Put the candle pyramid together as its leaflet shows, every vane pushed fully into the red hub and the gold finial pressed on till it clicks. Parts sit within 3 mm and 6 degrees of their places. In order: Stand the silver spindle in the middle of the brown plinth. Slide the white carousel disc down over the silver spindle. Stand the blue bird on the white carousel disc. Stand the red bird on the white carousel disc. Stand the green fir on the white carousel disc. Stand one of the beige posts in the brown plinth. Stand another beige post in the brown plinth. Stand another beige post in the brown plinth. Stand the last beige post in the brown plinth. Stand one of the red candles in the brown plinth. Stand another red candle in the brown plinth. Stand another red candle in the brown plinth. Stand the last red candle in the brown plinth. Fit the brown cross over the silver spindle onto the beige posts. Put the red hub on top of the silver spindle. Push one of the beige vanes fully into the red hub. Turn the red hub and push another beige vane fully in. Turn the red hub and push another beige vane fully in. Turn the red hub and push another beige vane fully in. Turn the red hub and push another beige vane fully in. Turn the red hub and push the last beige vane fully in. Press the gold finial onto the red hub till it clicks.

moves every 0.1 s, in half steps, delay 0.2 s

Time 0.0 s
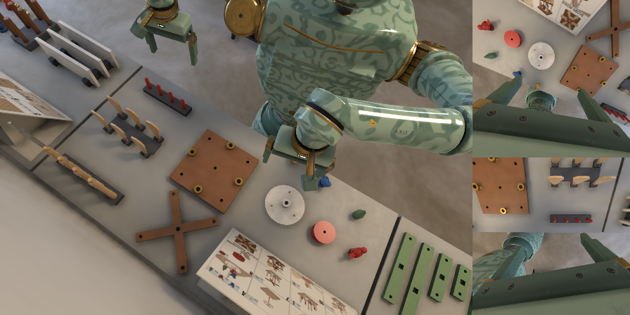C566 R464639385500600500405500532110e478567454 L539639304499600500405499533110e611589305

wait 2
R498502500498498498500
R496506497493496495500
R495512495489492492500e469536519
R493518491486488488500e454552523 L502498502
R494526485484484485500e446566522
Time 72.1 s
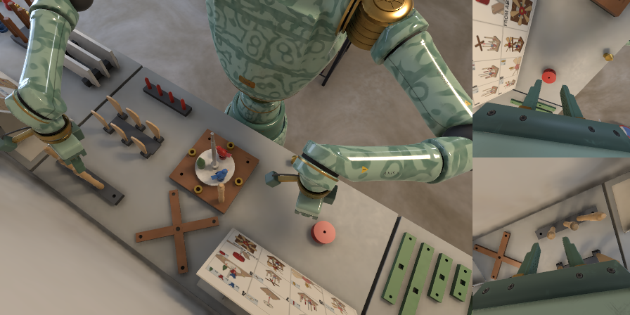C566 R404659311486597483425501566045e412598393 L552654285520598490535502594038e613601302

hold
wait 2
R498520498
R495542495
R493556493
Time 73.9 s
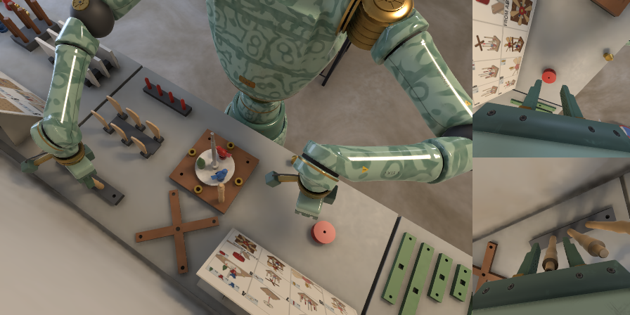C566 R400682308485597483426500567045e420611387 L552654285519598490535502594038e613601302

hold
hold
hold
R500478500e493482503
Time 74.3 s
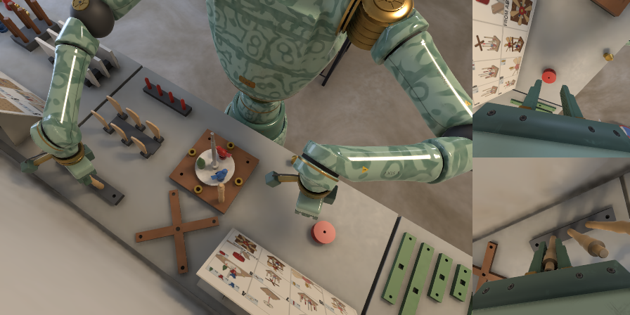C566 R400682308485597483426500567018e420611387 L552654285519598490535502594038e613601302

R504456503500498500500e485470508
R522438514500490498500
R542432529500480500500
R568430543500470500500
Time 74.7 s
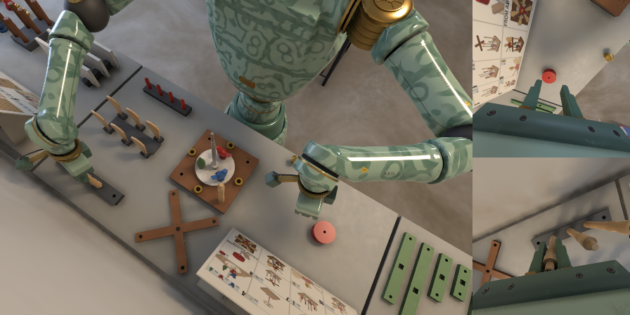C566 R401676308485597482425500566018e418607388 L552654285519598490535502594038e613601302

R589436552502462498500
R605446555502456498500
R613456554502452498500
R620464549502450498500
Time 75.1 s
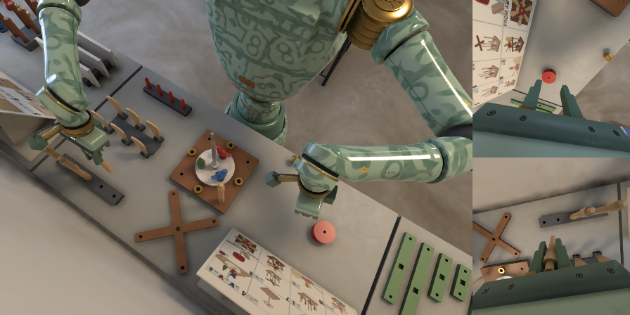C566 R414663316488597479413500550018e409600398 L552654285519598490535502594038e613601302

R625472544502450498500
R627480540502450498500
R630486539502450498500
R630490535500450498500
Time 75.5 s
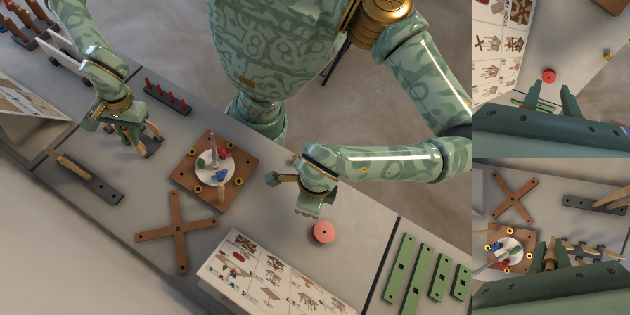C566 R442654328497597476401500512018e406596403 L552654285520598490535502594038e613601302

R633492533500450498500
R635494531500448498500
R633498527500448500500
R634502523500450500500
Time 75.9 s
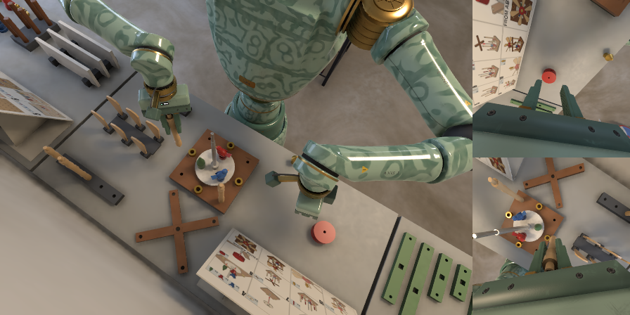C566 R470653335506597477403500475018e410595396 L552654285520598490535502594038e613601302

R633506519500450498500
R632516511500450498500
R628530500500450498500
R610552481500452500500
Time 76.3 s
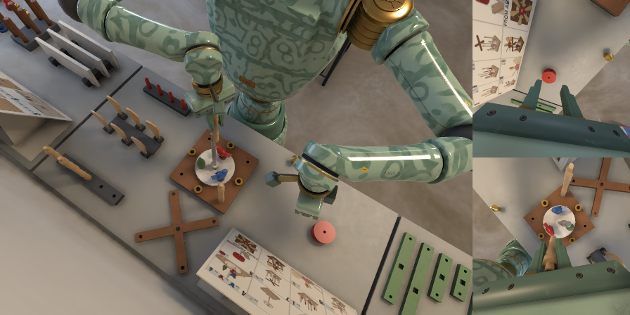C566 R498654340513597481419500441018e422596381 L552654285520598490535502594038e613601302

R589572463498458500500
R558578467498470498500
R530568478498484498500
R512544490498494500500
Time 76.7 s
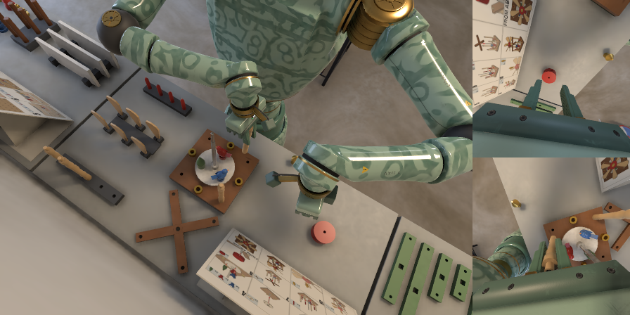C566 R520666335518597487443500418018e441606369 L552654285520598490535502594038e613601302

R503518496
R500506498
hold
hold
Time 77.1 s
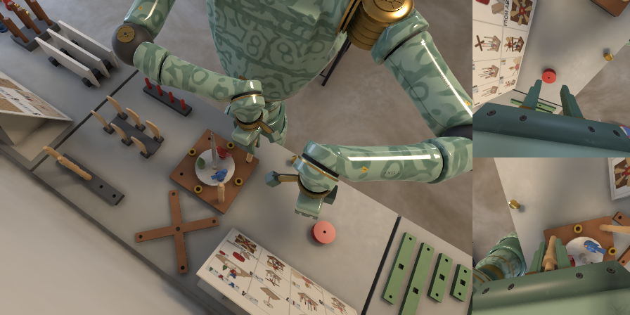C566 R522674333519597487447499415018e446614369 L552654285519598490535502594038e613601302

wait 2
R497506504
R495512505
R497514504
R500514502
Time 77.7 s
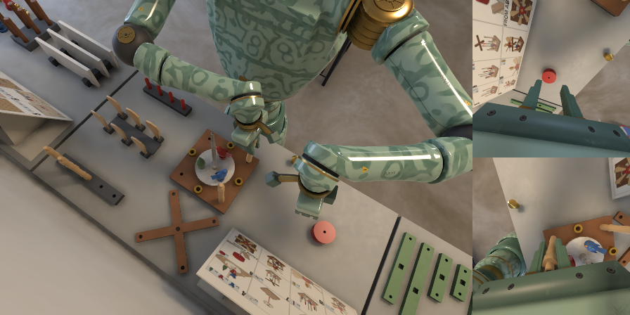C566 R522675333519597487447500415018e445615369 L552654285519598490535502594038e613601302

R500514502
R500514502
R500514500
R500514500
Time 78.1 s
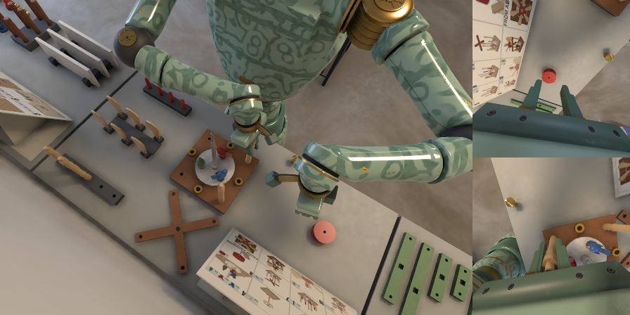C566 R522678333519597487447500415018e445617370 L552654285519598490535502594038e613601302

hold
R500502502
hold
hold
R500502502500500500511
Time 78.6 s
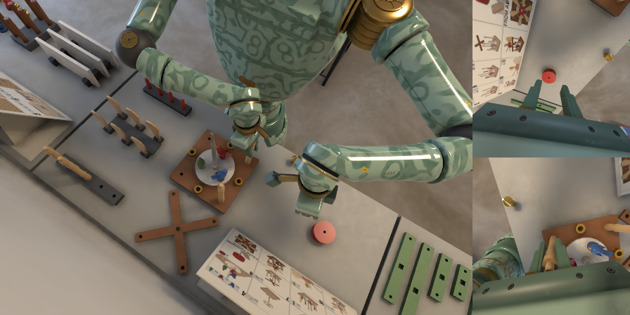C566 R522680333519597487447499416018e446618370 L552654285519598490535502594038e613601302

hold
hold
hold
R500490502
